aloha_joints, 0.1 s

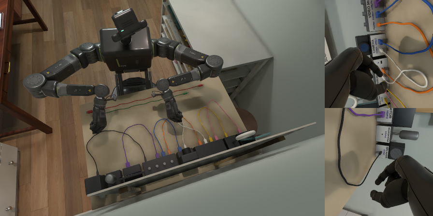R joints 117 46 -100 132 37 -100 39, 524 -228 83, 36 -70 -62, 90 44 2, 5, tips 15 33 125, 15 61 125, 6 44 74, -10 40 66, -22 39 60. L joints 120 50 -102 133 38 -99 39, 520 258 82, 31 71 -63, -92 39 -2, 4, tips 15 -33 124, 15 -61 126, 7 -44 74, -10 -40 66, -22 -39 60. Torso joints 131. Base. Camera 863 45 997, -42 12 -90, 15 99 6
[2.086, 0.877, -1.777, 2.319, 0.665, -1.725, 0.689, 0.04, 0.015, -0.033, 0.124, 0.015, -0.061, 0.126, 0.007, -0.044, 0.074, -0.010, -0.040, 0.066, -0.022, -0.039, 0.060, 2.048, 0.803, -1.738, 2.308, 0.647, -1.741, 0.678, 0.05, 0.015, 0.033, 0.125, 0.015, 0.061, 0.125, 0.006, 0.044, 0.074, -0.010, 0.040, 0.066, -0.022, 0.039, 0.060, 0.131, 0.000, 0.000, 0.000]

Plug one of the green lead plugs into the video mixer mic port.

[2.078, 0.904, -1.777, 2.341, 0.691, -1.847, 0.757, 0.04, 0.016, -0.034, 0.124, 0.015, -0.062, 0.125, 0.006, -0.043, 0.074, -0.010, -0.040, 0.066, -0.021, -0.039, 0.060, 2.042, 0.713, -1.733, 2.308, 0.732, -1.944, 0.831, 0.05, 0.015, 0.033, 0.125, 0.016, 0.061, 0.126, 0.006, 0.044, 0.074, -0.010, 0.040, 0.066, -0.021, 0.039, 0.059, 0.130, 0.000, 0.000, 0.000]
